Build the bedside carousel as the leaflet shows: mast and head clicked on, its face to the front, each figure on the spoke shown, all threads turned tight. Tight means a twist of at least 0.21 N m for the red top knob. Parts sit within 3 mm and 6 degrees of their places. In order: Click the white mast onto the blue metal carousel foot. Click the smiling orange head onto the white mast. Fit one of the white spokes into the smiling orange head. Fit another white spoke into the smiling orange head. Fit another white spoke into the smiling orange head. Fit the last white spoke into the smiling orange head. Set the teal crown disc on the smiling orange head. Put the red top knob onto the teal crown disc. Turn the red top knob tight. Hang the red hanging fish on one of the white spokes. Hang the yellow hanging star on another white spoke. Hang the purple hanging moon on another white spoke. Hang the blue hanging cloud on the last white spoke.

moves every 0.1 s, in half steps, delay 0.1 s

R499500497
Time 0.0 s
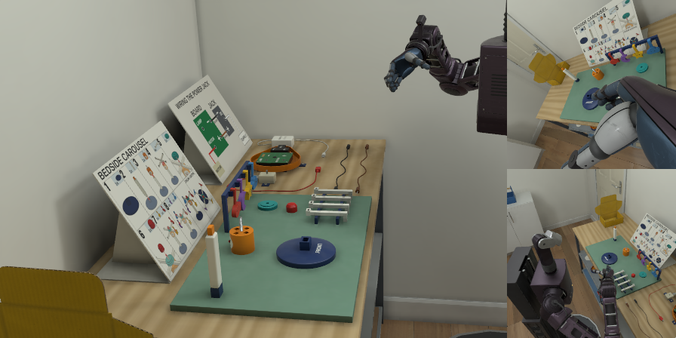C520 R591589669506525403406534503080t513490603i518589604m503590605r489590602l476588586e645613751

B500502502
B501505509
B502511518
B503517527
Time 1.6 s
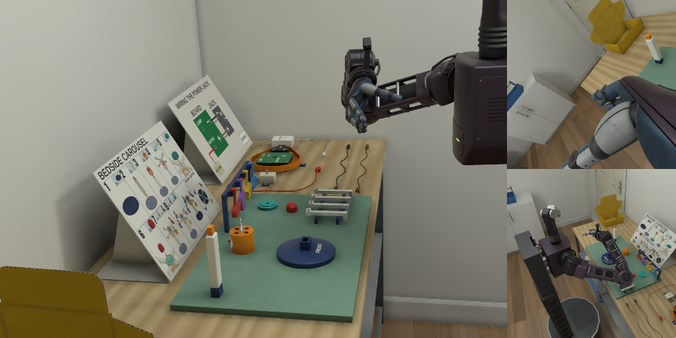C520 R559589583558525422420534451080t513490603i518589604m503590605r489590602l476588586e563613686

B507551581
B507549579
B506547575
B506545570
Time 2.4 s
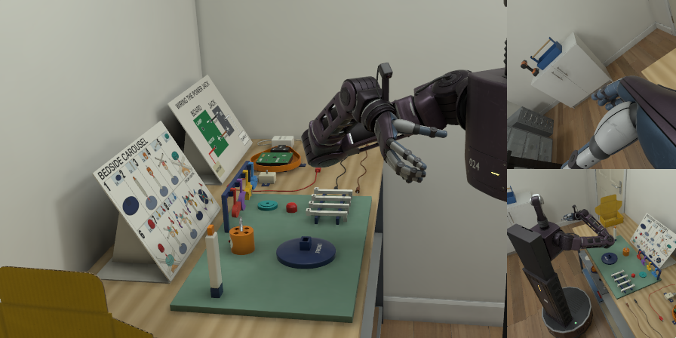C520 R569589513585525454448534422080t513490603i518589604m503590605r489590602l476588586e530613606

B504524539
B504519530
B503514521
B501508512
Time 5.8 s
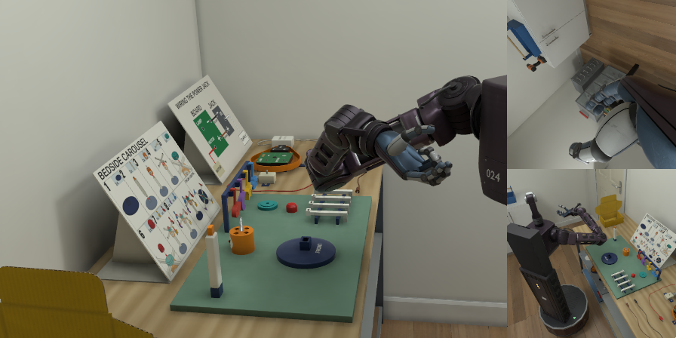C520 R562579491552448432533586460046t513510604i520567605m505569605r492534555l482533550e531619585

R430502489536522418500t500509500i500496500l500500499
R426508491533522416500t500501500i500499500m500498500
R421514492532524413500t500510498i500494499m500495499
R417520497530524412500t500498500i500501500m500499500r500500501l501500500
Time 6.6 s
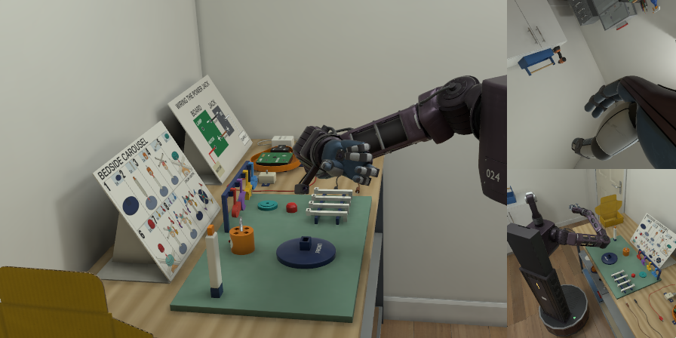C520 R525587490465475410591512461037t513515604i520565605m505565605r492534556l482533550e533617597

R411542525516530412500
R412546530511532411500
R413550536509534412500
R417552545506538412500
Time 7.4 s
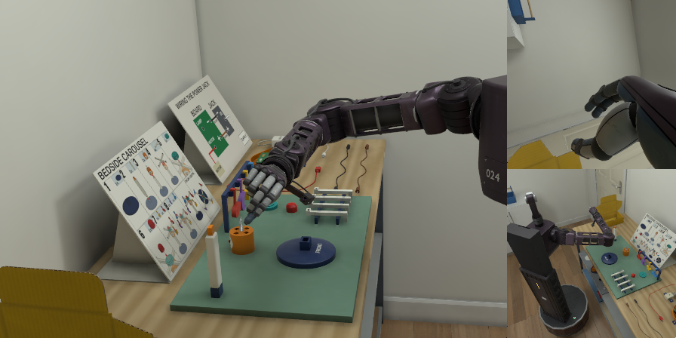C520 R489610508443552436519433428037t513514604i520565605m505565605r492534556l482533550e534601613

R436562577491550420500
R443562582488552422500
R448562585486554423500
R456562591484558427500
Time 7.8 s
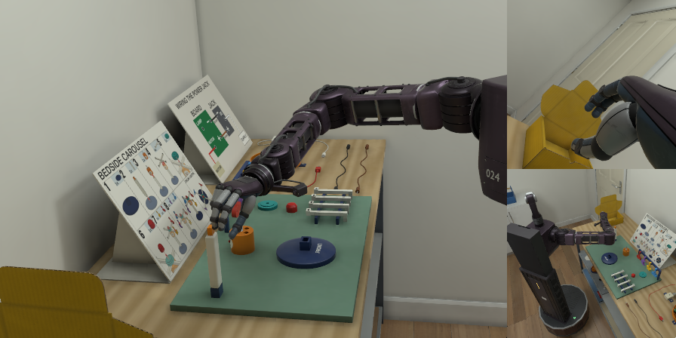C520 R476625525461576448454435440038t513514604i520565605m505565605r492534556l482533550e536593618

R462560592482560430500
R469560600479562431500
R475560601479566435500
R484554595481562442500
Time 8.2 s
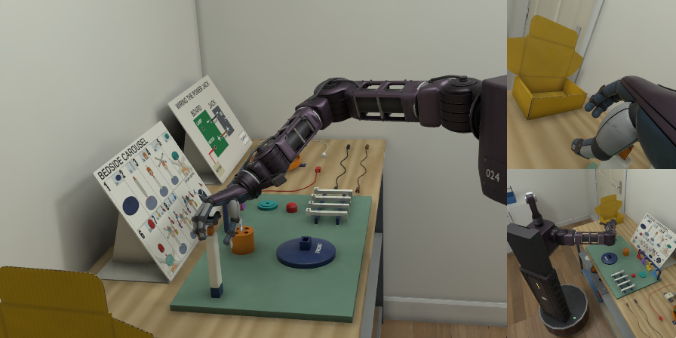C520 R469638546480584449409465479038t513514604i520565605m505565605r492534556l482533550e539590622

R491556588484556448500e512496515
R491562574485546458500r500499501e509502511
R496526545488532475500e509496511
R503508521495516487500
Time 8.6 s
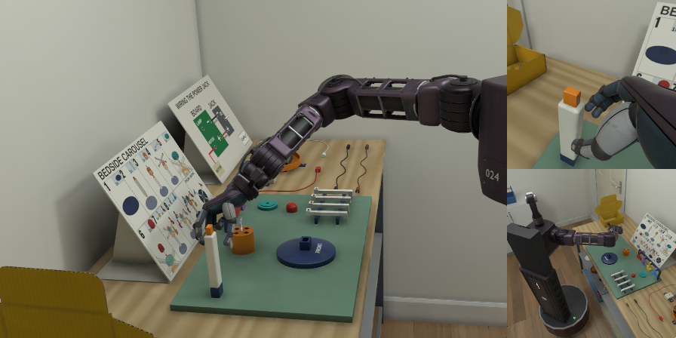C520 R467647562487582444402497518038t513514604i520565605m505565606r492534555l482533550e542590626

R504500505499506497500
hold
hold
hold
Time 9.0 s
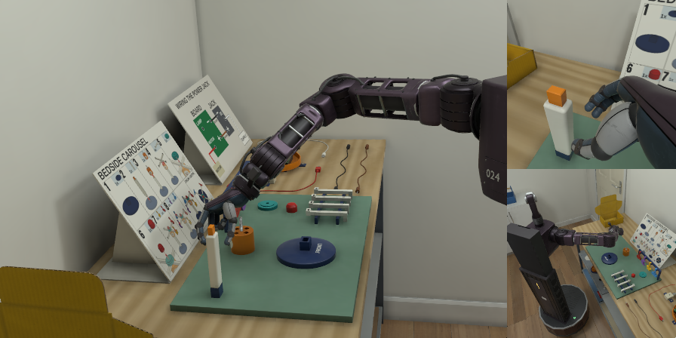C520 R468648564487582444403500522038t513514604i520565605m505565606r492534555l482533550e543589627

hold
hold
R503496495
hold
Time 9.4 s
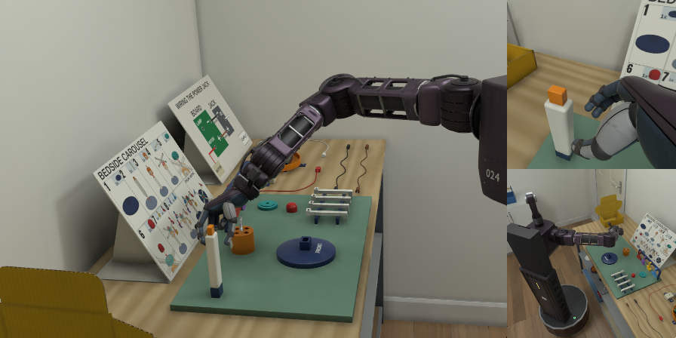C520 R468648564487582444403500522038t513514604i520565605m505565606r492534555l482533550e543589627

hold
hold
R502520487
R501540474500498500500
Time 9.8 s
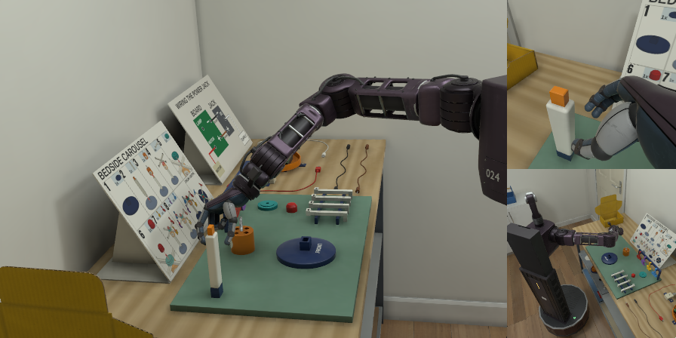C520 R468648563487582444403500522038t513514604i520565605m505565606r492534555l482533550e543589627

R500544468
R497536472t500505500i500495500m500495500
R497532476
R497528479t500505500i500495500m500494500
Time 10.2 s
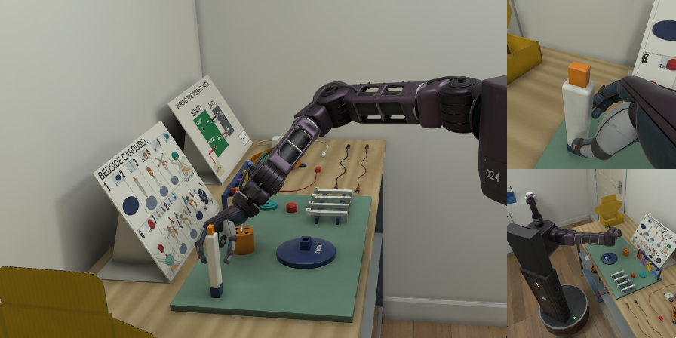C520 R467656558488582444402500521033t513516604i520562605m505562606r492534555l482533550e539593622

R499518487t500504500i500495500m500494500
Rt500504500i500496500m500494500
Rt500504500i500495500m500494500
Rt500504500i500495500m500494500
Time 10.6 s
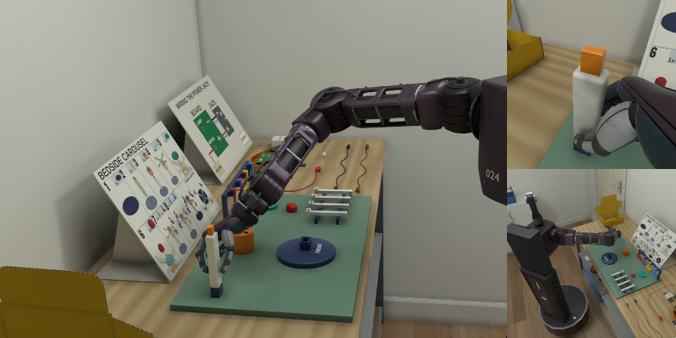C520 R466660556488582444402500521021t513522604i520556605m505555606r492534555l482533550e537595619

Rt500504500i500495500m500494499
Rt500499500i500495500m500499499
Rt500502500i500499500m500497499
Rt500509498i500498499m500495498
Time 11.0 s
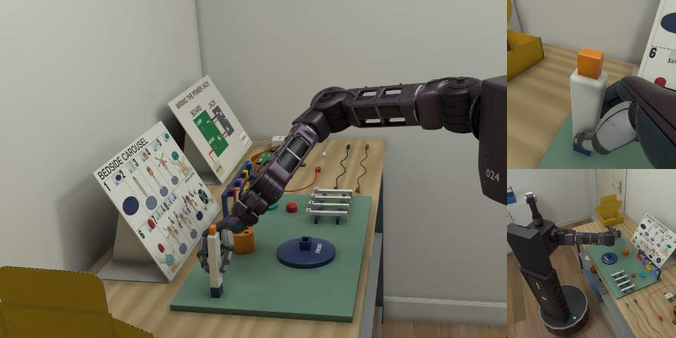C520 R466659556488582444402500521017t513522605i520552606m505552606r492534555l482533550e537595619

Rt501516496i499496498m500493497r500500497l500500498
Rt501517495i499494498m500492497
Rl501500498
R504486498t501516495i499493498m499491496r500500498l501500498
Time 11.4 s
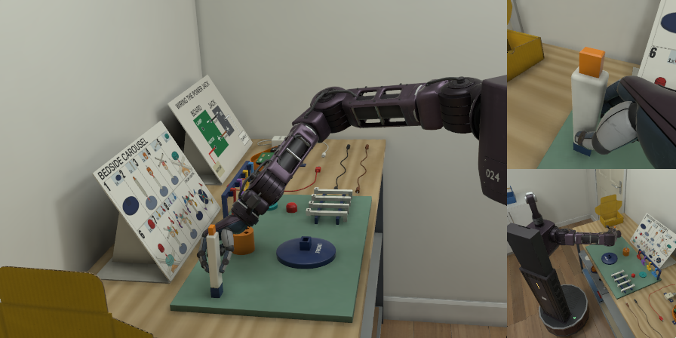C520 R467660556488582444402500521015t513524605i520552605m506552606r492534553l482533548e537595619

R504466498m499490496r500500498
R503450499r500500498l500500498
R504446501
R515440510r500500498l500500498
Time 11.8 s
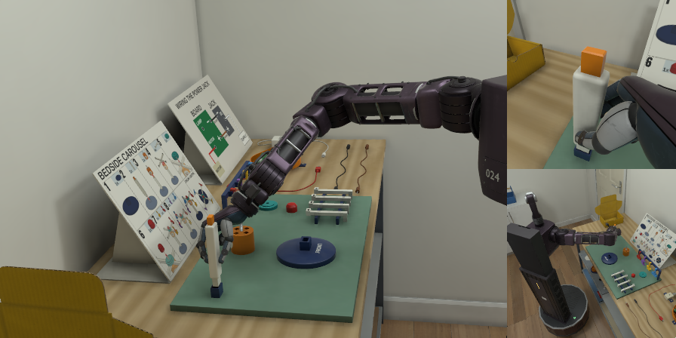C520 R467653556488582444402500521015t513524605i520552605m505551606r492533551l482533546e538593621

R533430527
R556426545
R579430562499498497500r500501499l500501499
R594446575
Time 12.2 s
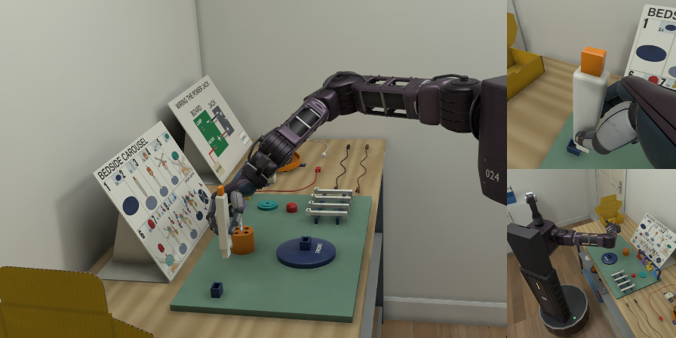C520 R475639562487582444402500522015t513524605i520552605m505551606r492533549l482533544e545588629

R602462581499498497500
R606480583e627506569
R604494582499498497500t502516495r500501499l500501499e634508559
R601512582e636504545
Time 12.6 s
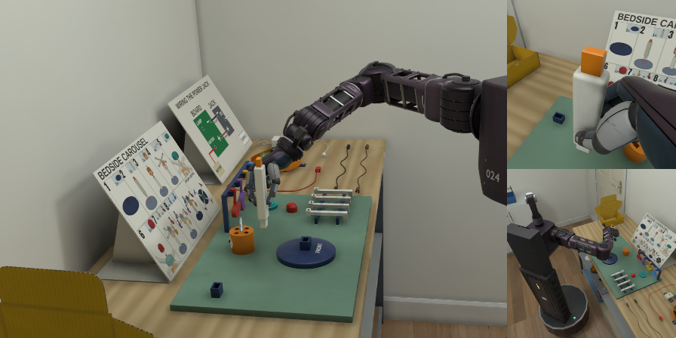C520 R496632579489582444402501521015t513524605i520552605m505551606r492534548l482534543e568587645

R599532579499498497500e633494532
R582552565e603494516
R556564542t501516495r499501499
R529564522
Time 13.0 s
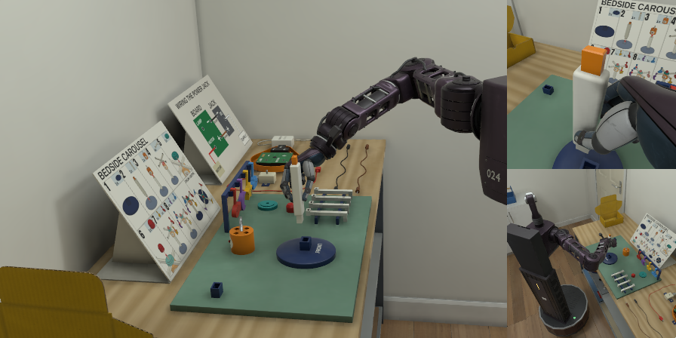C520 R513637593490582443402502520015t514524605i520552605m505551606r492535547l482535543e594587651

R509550508
R500532500501500498500
hold
R499502497501500498500
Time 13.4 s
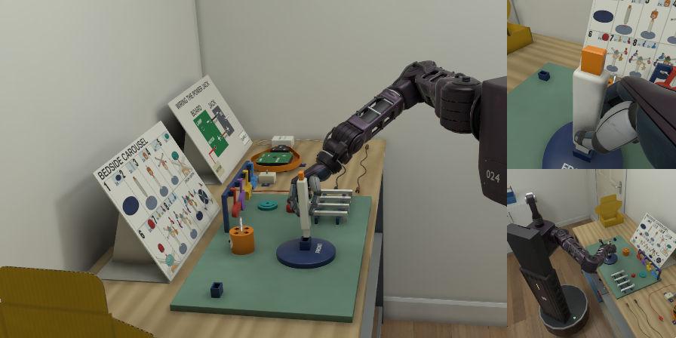C520 R516648596491582443402503520015t514524605i520552605m505551606r491536547l482535543e597590651

hold
hold
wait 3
R499502497
hold
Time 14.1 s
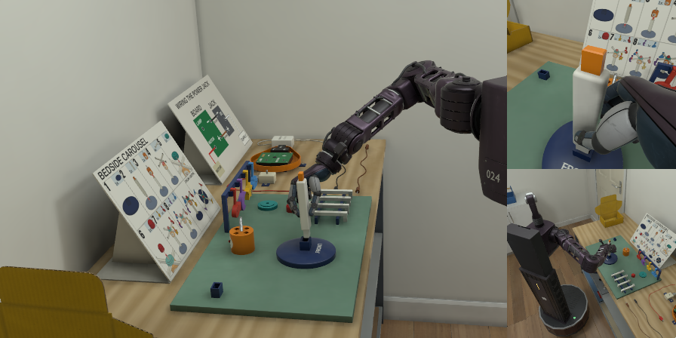C520 R516648596491582444402503520015t514524605i520552605m505551606r491536547l482535543e596590651

hold
Rt500516495m500491496
hold
hold
hold
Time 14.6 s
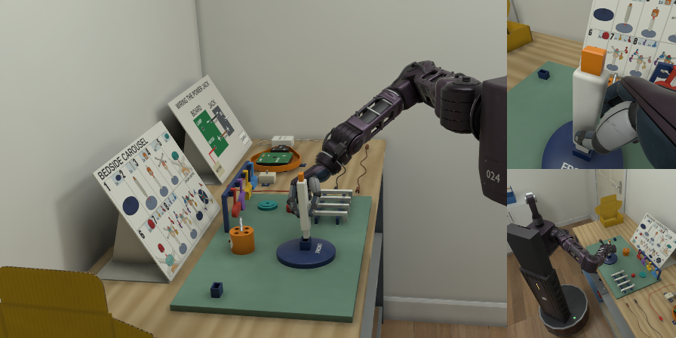C520 R516649596491582444402503520015t513524605i520552605m506551606r491536547l482535543e596590651

R499500497501500503500
R499500497501498506500
hold
R501502498501498503500
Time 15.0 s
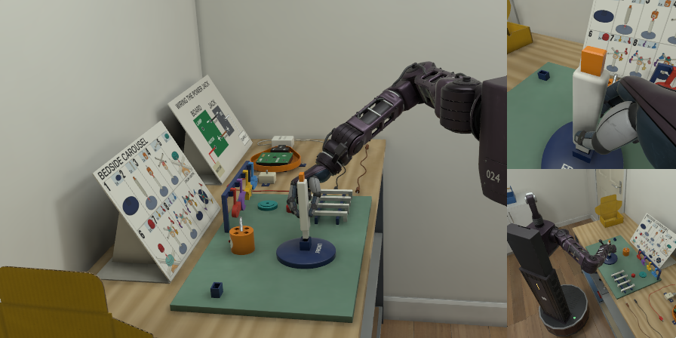C520 R516649596490582444402501519015t513524605i520552605m506551606r491536547l482535543e597590651

R501504498502500504500
R499502497502500504500
R501500496501498503500
R499504497501498503500
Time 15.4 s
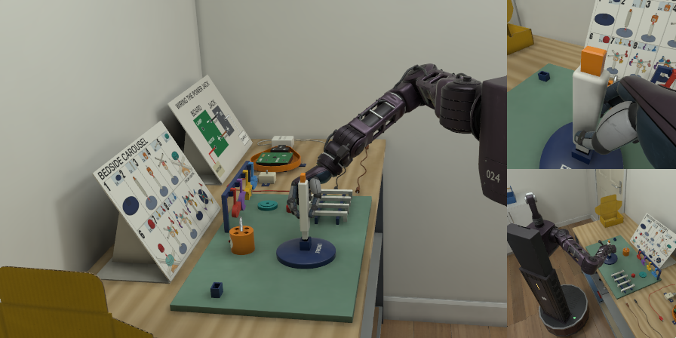C520 R516649596488582444402498519015t513524605i520552605m506551606r491536547l482535543e597592651

R499508497
R499510497
R501510498
R501508498
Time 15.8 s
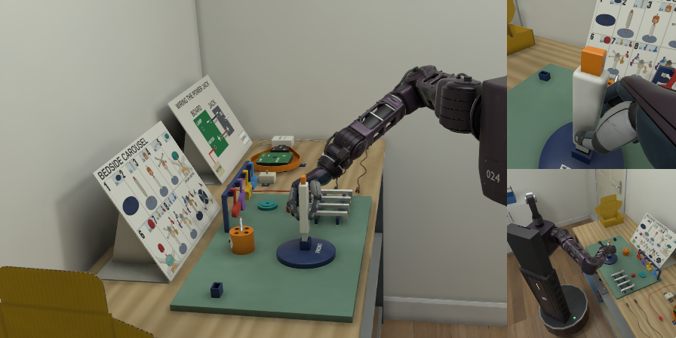C520 R516651596488582444402497518015t513524605i520552605m506551606r491536547l482535543e597593651

R499508497
R499510497
R499510497
R499510497
